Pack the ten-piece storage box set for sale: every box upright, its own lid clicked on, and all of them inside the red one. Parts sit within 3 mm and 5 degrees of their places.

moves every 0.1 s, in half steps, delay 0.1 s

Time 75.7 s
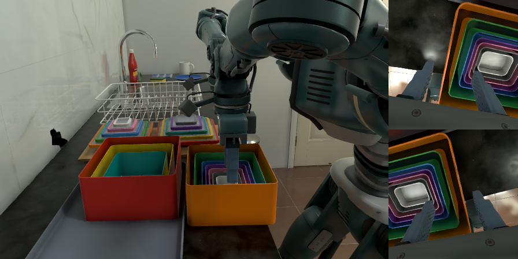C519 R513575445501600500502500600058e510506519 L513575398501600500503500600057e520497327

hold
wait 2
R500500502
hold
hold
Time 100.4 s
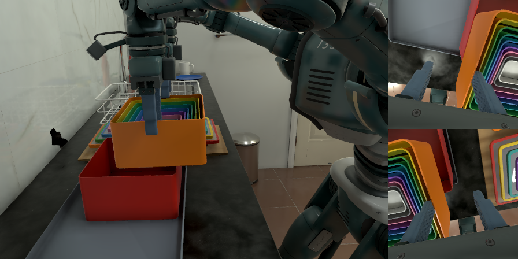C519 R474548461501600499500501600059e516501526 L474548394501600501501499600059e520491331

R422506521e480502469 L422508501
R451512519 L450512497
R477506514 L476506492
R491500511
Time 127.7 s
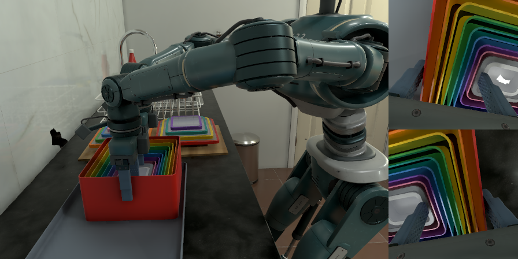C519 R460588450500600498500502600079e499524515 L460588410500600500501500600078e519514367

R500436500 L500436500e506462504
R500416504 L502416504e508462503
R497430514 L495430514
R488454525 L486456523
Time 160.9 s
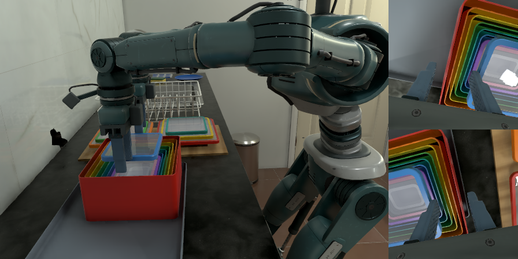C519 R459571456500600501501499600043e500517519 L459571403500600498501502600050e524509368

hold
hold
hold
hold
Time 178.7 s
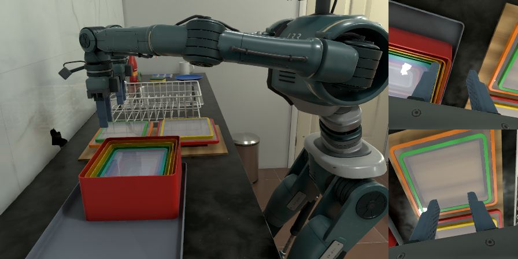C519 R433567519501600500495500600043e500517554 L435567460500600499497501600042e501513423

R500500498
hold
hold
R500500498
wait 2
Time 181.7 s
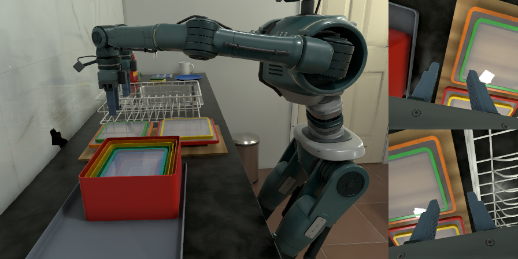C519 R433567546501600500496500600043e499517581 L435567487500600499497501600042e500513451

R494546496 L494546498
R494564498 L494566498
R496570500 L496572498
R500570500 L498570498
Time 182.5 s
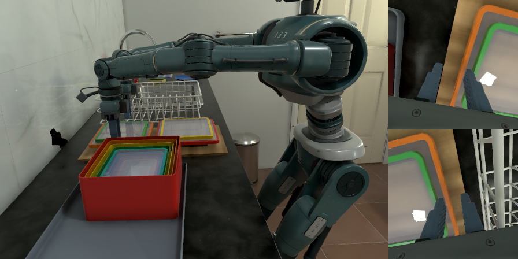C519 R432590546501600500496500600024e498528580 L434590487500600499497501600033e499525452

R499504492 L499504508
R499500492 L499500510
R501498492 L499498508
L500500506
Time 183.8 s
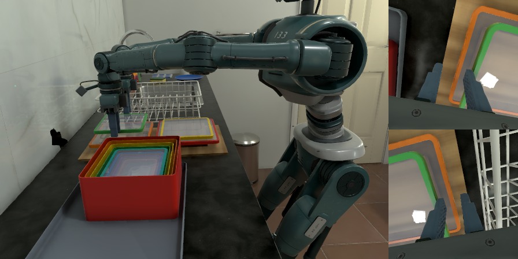C519 R432582544501600501496499600023e498525579 L434582488500600498496502600033e499521452

R519446449498500500500 L518446465
R531470430 L526470444504502498500
R538484412498500500500 L533484428504504498500
R543492401498502500500 L538492416
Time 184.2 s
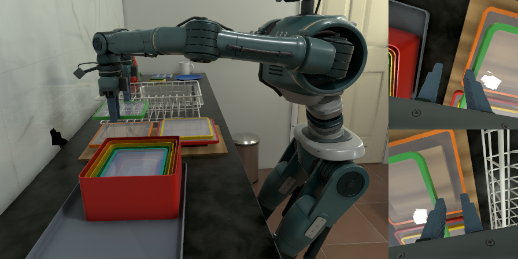C519 R436570536501600501497499600023e498519577 L437570479500600498497502600032e501513440

R545496395 L540496412502502500500
R545498395 L540496410
R545498395498502500500 L540498410502504500500e542490415
R545498393 L540498410e545492421
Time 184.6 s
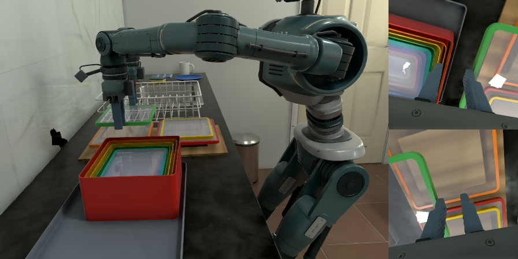C519 R445570515500600501498499600023e497518569 L445569459500600499498501600032e508510418

R547498393 L540498410e549498425
R547498395496500500500 L540500412502502498500e551502431
R543500401496502500500 L538502418502504498500e552502439
R534504418 L530504436e541506455
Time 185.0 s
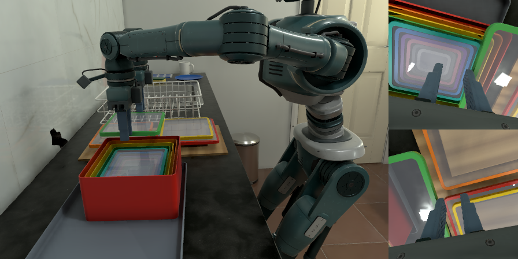C519 R454570495501600502500498600023e497517555 L454570438500600498500502600032e519509401

R524508441 L521506461
R514506467 L511506487
L504502502
hold
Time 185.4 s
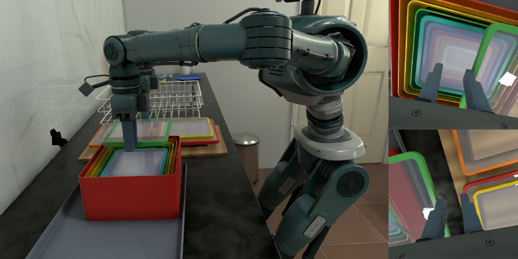C519 R459571483501600502501498600023e499518546 L458571427500600498501502600032e525511394

hold
B500502500
B500508500
B500515500
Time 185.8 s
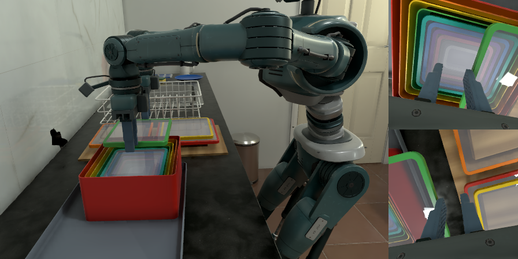C519 R459571483501600502501498600023e499518546 L458571426500600498501502600032e526511393

B500522501
B500527501
B500530500
B500531500
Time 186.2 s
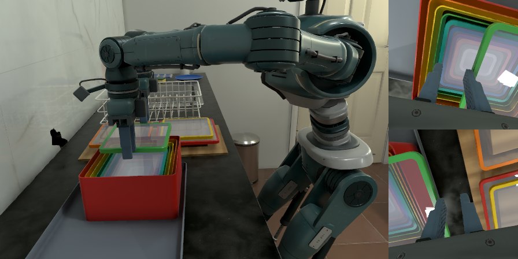C519 R460571472501600502501498600023e499518537 L459571415500600498501502600032e526511384

B500530500
B500526501
B501521501
B501515500
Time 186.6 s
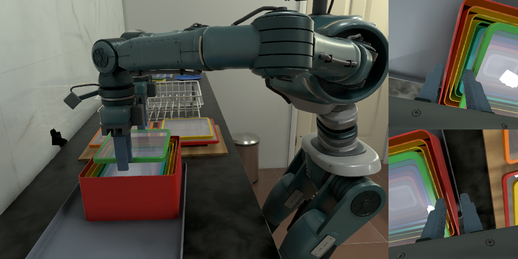C519 R460571459501600502500498600023e499518524 L459571402500600498501502600032e526511371

B500507500
hold
hold
hold
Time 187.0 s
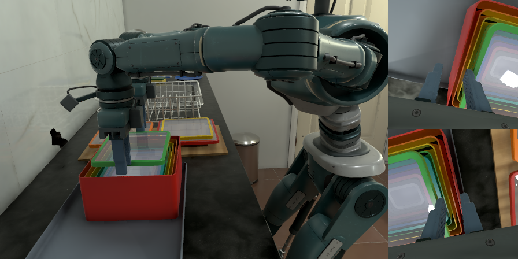C519 R460571456501600502500498600023e499518519 L459571400500600498500502600032e526511367

hold
hold
hold
hold
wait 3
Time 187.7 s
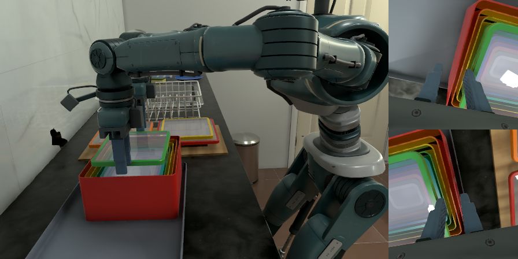C519 R460571456501600502500498600023e499518520 L459571400500600498500502600032e526511367

hold
R503502492 L501500510
R502514496 L501514512504502500500
R502528500 L499526516
R502530500496500500500 L499528514
R502526496 L499524510
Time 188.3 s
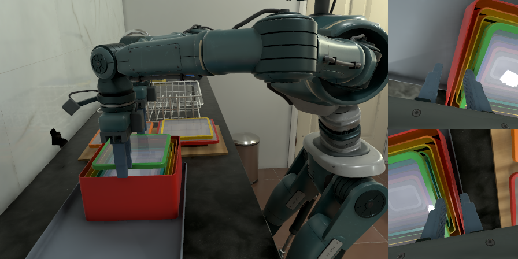C519 R460574457501600501500499600023e499520521 L459574401500600499501501600032e526512367

R502518494 L501518508
R502514494 L502514506
hold
hold
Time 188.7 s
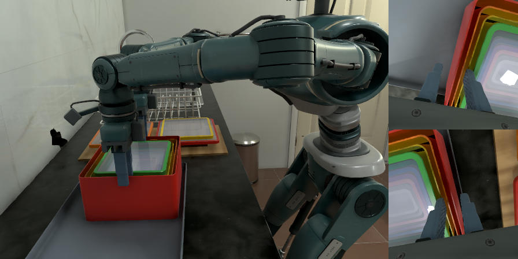C519 R460579458501600501501499600023e499522522 L459578401500600499501501600032e526514367

hold
R502500494 L499500508
L497502508
R500500498498500500500 L498502504
R500500500 L500500502
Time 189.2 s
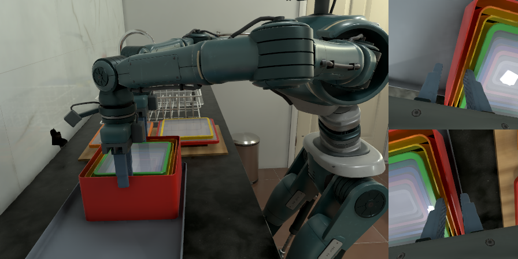C519 R460579458501600501501499600023e499523522 L459579401500600499501501600032e525514368

R500500502 L500498500
L500498498
R500498502 L500500496
R500500502
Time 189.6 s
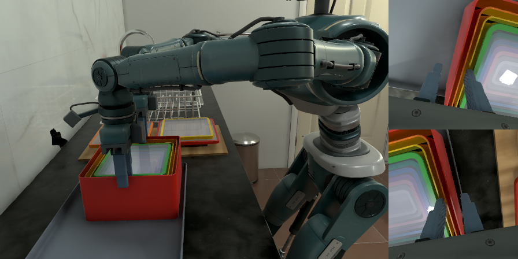C519 R460579458501600500501500600024e498523523 L459579401500600500501500600033e526514367

hold
hold
R501498490500500500510 L501500516
R501500482 L502500528
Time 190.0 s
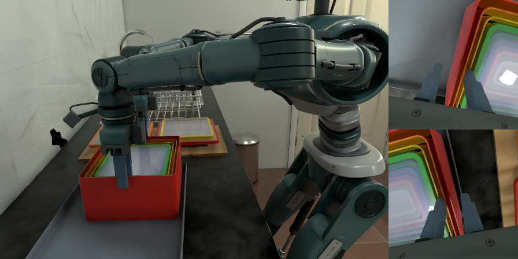C519 R460579458501600500501500600024e498523523 L459579401500600500501500600033e526514367

R501506484 L503506522
R500512494 L502512506
R500516498 L500516500
R500518500 L500518498
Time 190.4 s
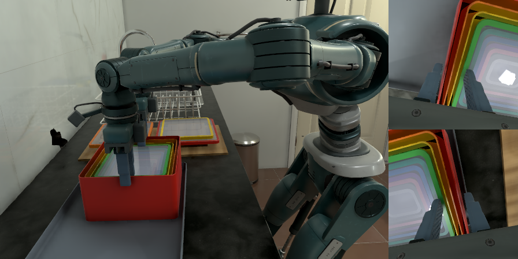C519 R460580455501600500501500600034e499523520 L459580405500600500501500600033e525514368

R500524498 L500524496
R500528498 L500530496498500498500
R500528498
L500528496
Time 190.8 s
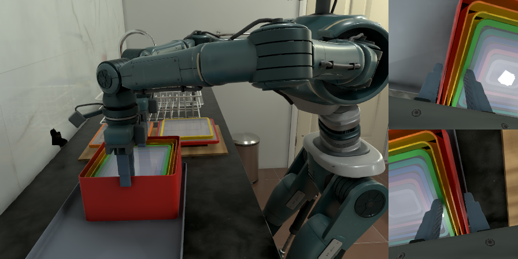C519 R460581455500600499501501600033e499524520 L459580405499600500502500600033e525515368

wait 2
R500504498 L500512496
R500478498 L500494496
R502446502 L502470500
R503424508 L504446506
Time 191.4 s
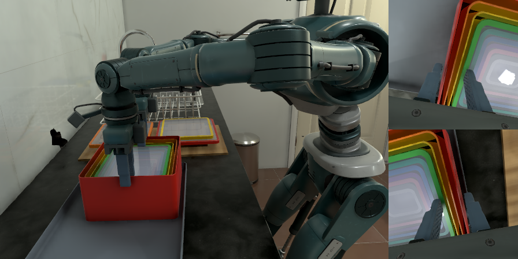C519 R460579455501600499501501600034e499523520 L459580404500600500502500600033e525515368

R509438523 L509448521
R512466537 L512468535
R516486561 L518486555e491482513
R523496582500498500500 L525494574e487482519
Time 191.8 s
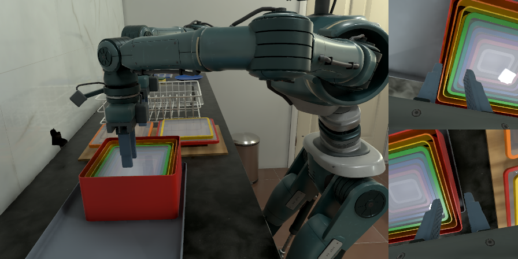C519 R462567460500600500501500600034e498516526 L461570409500600500501500600033e525511369

R525498598 L530498586500498500500e480486525
R527500600 L530500588
R529502602 L530502588
R529502602500498498500 L530502588
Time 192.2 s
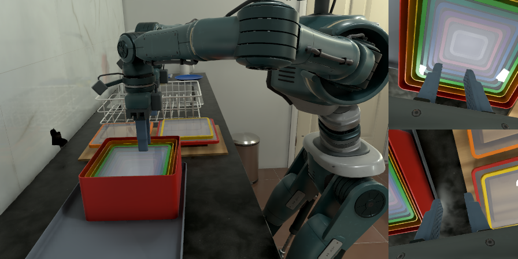C519 R467566480500600500500500600034e498515549 L467570426500600499501501600033e521507374

R529500602 L530500588502498500500
R529500602500498500500 L530500588
R529502602 L532500588500498500500
R529502602502498498500 L532500588e472484558
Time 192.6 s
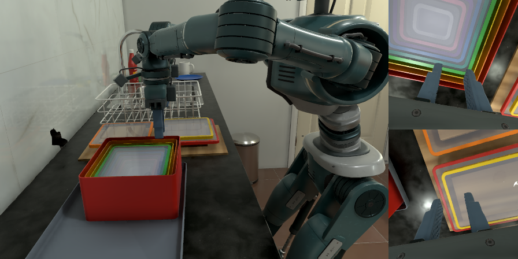C519 R473566502500600499499501600034e505516571 L474570446500600500500500600033e515506383

R529502602502498498500 L532500590e474484562
R527500602 L530500588500498500500e476490565
R527500602 L530500588e477494567
R529502600500498498500 L532500588e479494569
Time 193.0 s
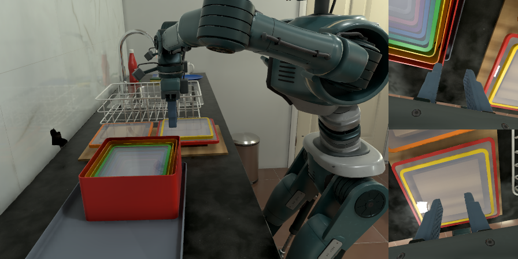C519 R480566525500600500497500600034e518518590 L481570465500600499498501600033e509503397

R526508592 L530504584502498500500e483496569
R523516582 L527506578
R516526553 L518508553
R508528527 L508510527
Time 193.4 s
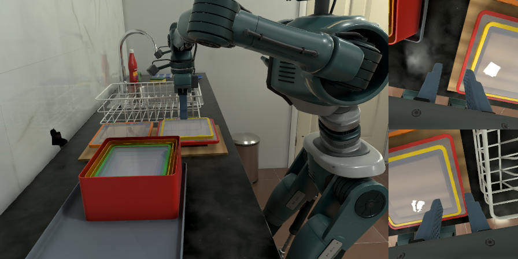C519 R485568545501600499496501600034e533521604 L488570484500600499497501600033e505502412

R501520510502498500500 L501508508
hold
hold
hold
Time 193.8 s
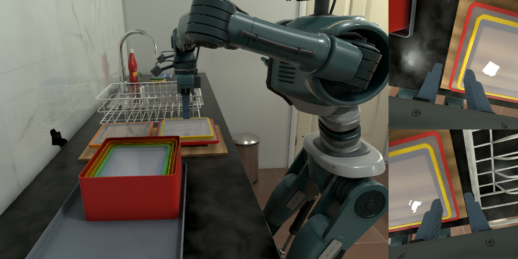C519 R486572549501600500495500600034e536523606 L489572488500600500497500600033e504503415

R498518498500502500481 L500518498500500498491
R498538500 L498538498
R498552500 L498552500
R500558500 L500558500
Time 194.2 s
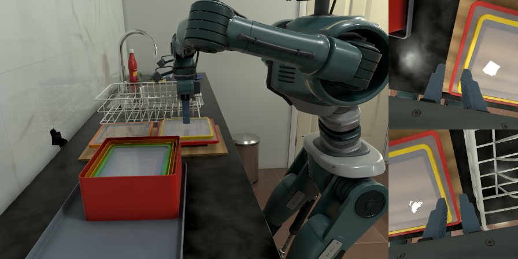C519 R486577549501600500496500600015e536524606 L489577488500600500497500600024e504505415

R500558500 L500560500
R500552500e498506500 L500554500
R500540500e500502500 L500538500
R500524500e500504500 L500524500
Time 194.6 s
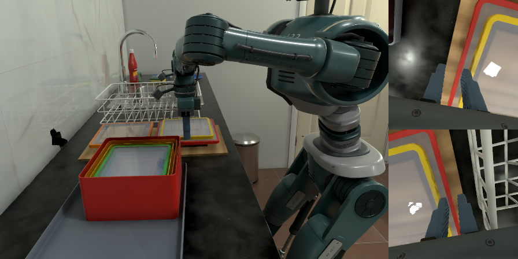C519 R486590549501600500496500600015e536527605 L489589488501600500497500600024e502511417

R500512496e496504498 L500512504
R501502492e496504498 L499504508
R501498492 L499500508
R501500492 L499498508
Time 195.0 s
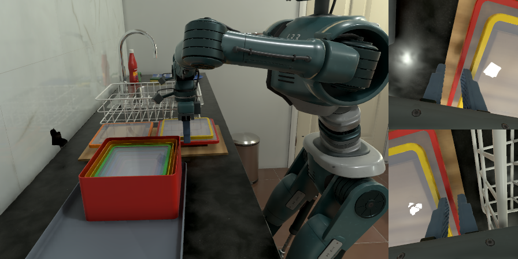C519 R486592548501600500497500600015e535528605 L489592489500600500497500600024e501513418

hold
hold
R500478494 L502476506
R500452494 L502450506
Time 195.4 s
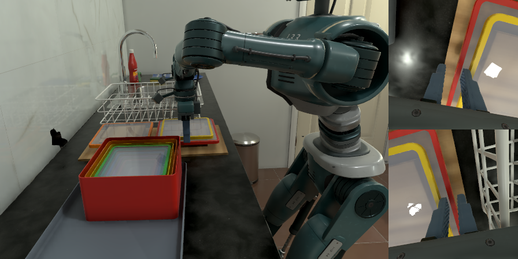C519 R486591548501600501497499600014e535528605 L489591489501600499497501600023e501513419

R501426492 L502426504
R501416488 L500416502
R496426476 L495424490
R491446461 L490444475
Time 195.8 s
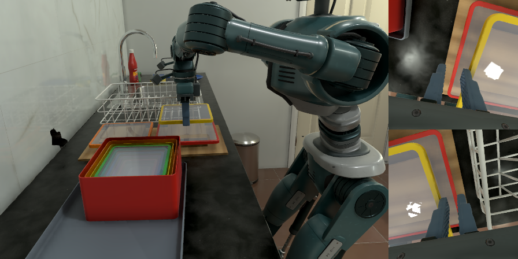C519 R486576547501600501497499600014e535524605 L488576488500600499497501600023e503506417

R484468443 L485466455
R479482424e445484458 L478482436
R476492410e437484448 L473492422
R473496400 L470496414
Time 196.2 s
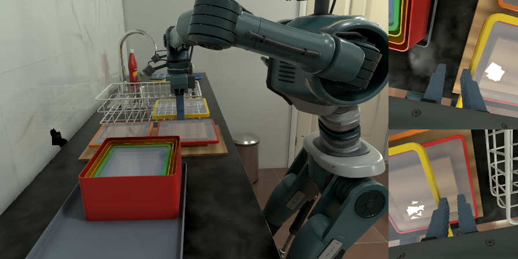C519 R482570535501600501497499600014e526521598 L484570475500600499497501600023e506503407

R471498398496502500500 L470498410502502500500
R471498396 L470500410
R471498396 L470500410502502500500
R471498396 L468498408
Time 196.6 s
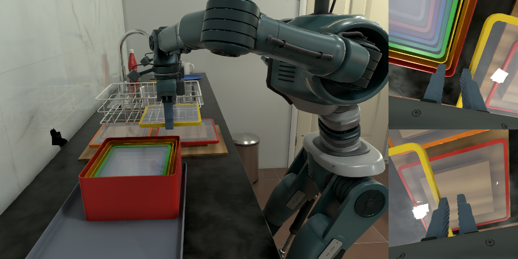C519 R476570514502600501498499600014e511519583 L478570455500600499498501600023e511504391

R473498396496500502500 L470498410502502500500e534506446
R473498396496502502500e462492407 L470498408e533506450
R471498396 L470498410502502500500e531512454
R471498396 L470498410e529512460
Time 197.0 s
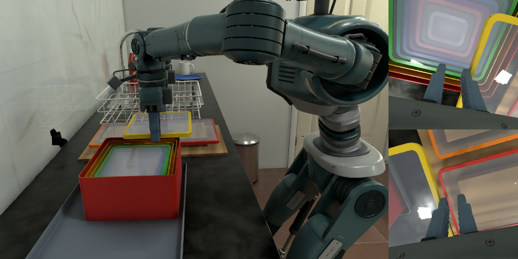C519 R469570490501600501499499600014e500518559 L470569431500600499499501600023e520507376

R473500396 L468500408e528512464
R473498398498500502500 L468498410502502500500e524510472
R473500400498502502500 L470500412e522510475
R474502404 L472502416502502500500
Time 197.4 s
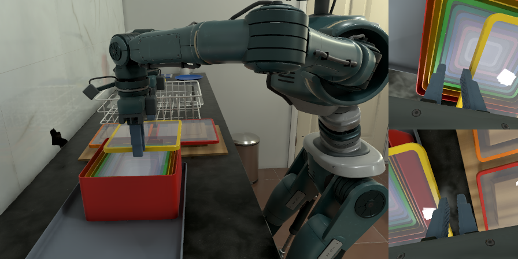C519 R463570472501600501500499600014e497518542 L464570413501600499500501600023e524509370

R481508427 L480508439
R487512449 L486512463
R494508474 L493508485
hold
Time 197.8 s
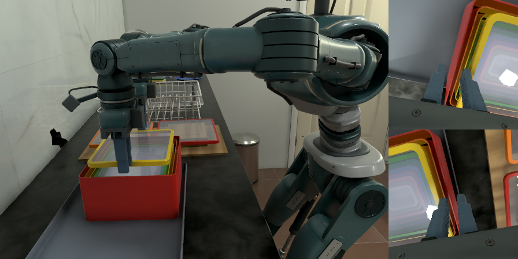C519 R460572459501600501500499600014e499519524 L460572400501600499500501600023e527511367

hold
R503514492 L500512504502502500500
R503528490496502500500 L500526504
R503526492 L500526504
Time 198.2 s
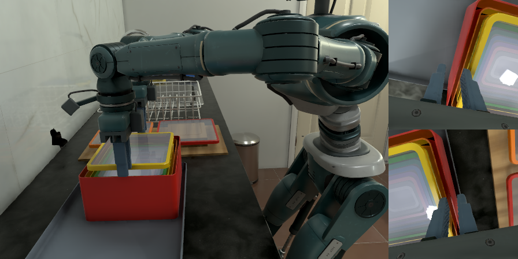C519 R460574459501600501500499600014e499520523 L459574400501600499501501600023e527512367

R502516494 L500516506
R502508494 L502508506502502500500
hold
hold
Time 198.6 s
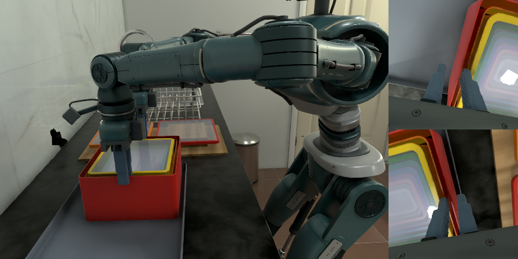C519 R460577458501600500501500600014e498522523 L459577399501600499501501600023e526514367

L499498508
hold
R500500496 L499500508
R500502498 L499502508
L500500506
R500500500 L500500502
R500498502 L500498500
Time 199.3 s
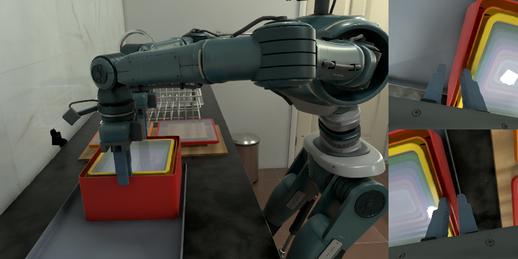C519 R460578459501600500501500600014e498522524 L459577400501600499501501600024e526514367

R500498504 L500500498
hold
L500500498
hold
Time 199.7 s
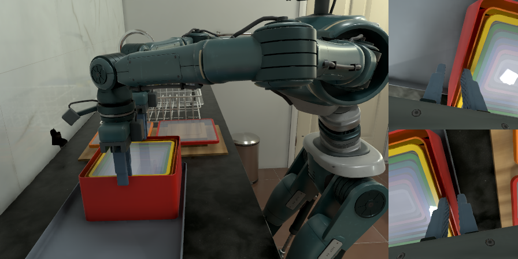C519 R460578459501600499501501600015e498522525 L459577399501600500502500600024e526514367

hold
R501500490502500500510 L501498514
R501500480 L502500528
R501506484 L501506522
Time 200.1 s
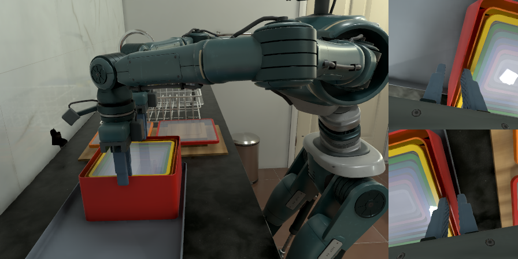C519 R460578459501600500501500600015e498522524 L459577400501600500502500600024e526514367

R500514496 L500514506
R500518498 L500516498
R500520496 L500518498
R501526492 L500526498
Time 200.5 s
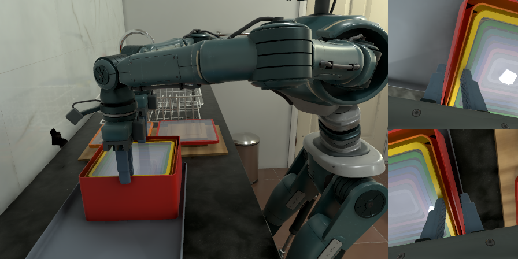C519 R460579457500600500501500600024e499523521 L459578403500600500502500600024e525514368

R501530492 L500530496
R501532492 L500530496498500498500
hold
hold
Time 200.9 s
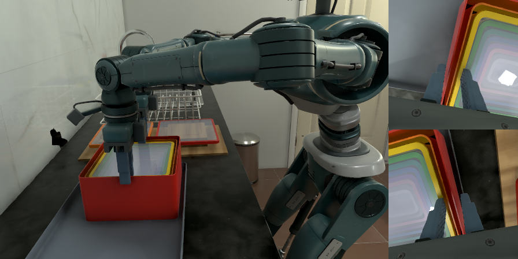C519 R460579457500600500501500600024e499523521 L459579403499600500502500600024e525515368

R501508492502498498516 L500508496498500496516
R501486492 L500484498
R498464500 L498462506
R495448516 L497448518500500502500e493472512
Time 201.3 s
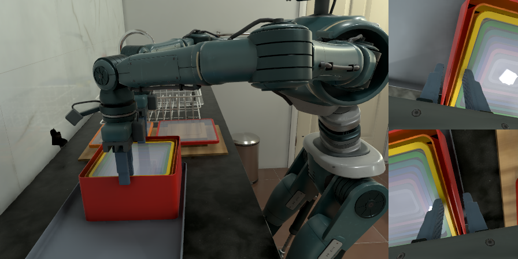C519 R460578456501600500500500600034e499523521 L459578403501600500501500600034e525514368

R488458533498500500500 L490460535502498500500
R477478547 L480478553
R470492562498498500500 L471490572504498500500
R467494574496498500500 L466494588
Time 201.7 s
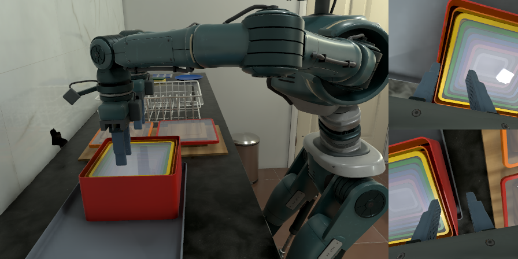C519 R456570464501600500500500600040e498518529 L456569412501600501501499600040e519510375

R465494580 L465496596504498500500
R463496580496498500500 L465496596506498500500
R463496580 L465496596506498500500
R465496580498498500500 L465496598506498500500
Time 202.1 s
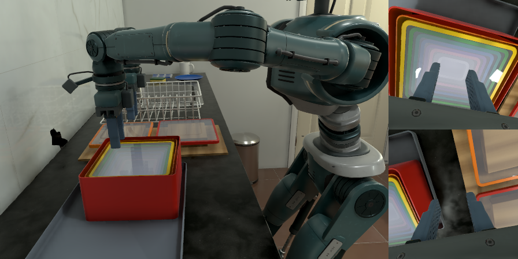C519 R448568482501600497499503600040e497518542 L448568433501600505499495600040e509510390

R465494580496498500500 L463494598
R463494580 L464494596504498500500
R462496582498498500500 L466496594506498500500
R465496580498498500500 L468496590506498502500
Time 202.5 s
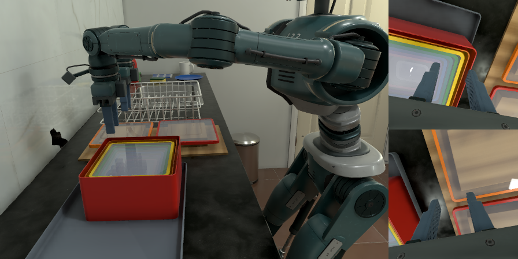C519 R441567497501600494498506600040e498518549 L442567452501600507498493600040e504511406

R472496564498500500500 L475498572
R479498549498500500500 L481498551502500502500
R488498523 L488498523502500500500
R496500506 L496500506
